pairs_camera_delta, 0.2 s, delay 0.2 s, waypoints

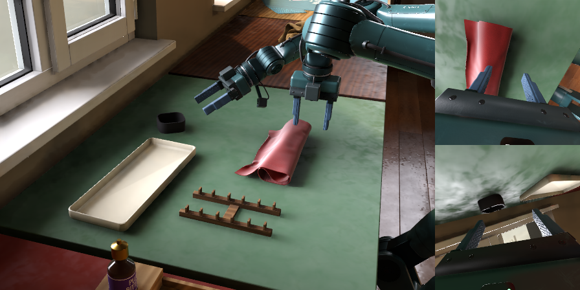R -36 -109 1338, -84 55 -1, 24 34 -91, 100. L 230 -57 1248, -1 86 51, 94 18 -28, 63. Base. Camera 1380, 2 -89 -46

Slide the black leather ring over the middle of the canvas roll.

R: position x=-10 y=+2 z=+4 rotation rx=+5.4 ry=-7.2 rz=+3.5 | L: position x=+16 y=-2 z=+5 rotation rx=+0.8 ry=+0.1 rz=-0.2 | base forward=-1 left=+0 turn_left=+0.0
